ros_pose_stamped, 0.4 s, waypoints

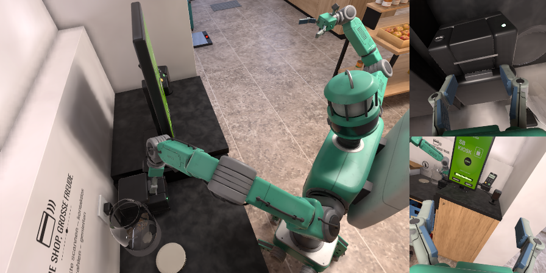R 401 -501 432, 54 84 -7, 84 -53 13, 116. L 621 462 144, 24 29 -93, -77 64 1, 70. Base. Camera 74 706 965, 46 -51 -73, -80 -59 -9
right_pose: {position: {x: 0.4015, y: -0.5011, z: 0.4322}, orientation: {x: -0.617, y: -0.392, z: -0.619, w: 0.287}}
right_gripper: {position: 0.1160}
left_pose: {position: {x: 0.6205, y: 0.4621, z: 0.1444}, orientation: {x: -0.414, y: 0.890, z: 0.083, w: 0.171}}
left_gripper: {position: 0.0703}
base: {forward: 0.0000, left: 0.0000, turn_left: 0.000}

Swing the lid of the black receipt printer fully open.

right_pose: {position: {x: 0.4009, y: -0.5014, z: 0.4324}, orientation: {x: -0.617, y: -0.393, z: -0.619, w: 0.287}}
left_pose: {position: {x: 0.6253, y: 0.4656, z: 0.1324}, orientation: {x: -0.410, y: 0.892, z: 0.081, w: 0.172}}
base: {forward: 0.0002, left: 0.0000, turn_left: -0.001}
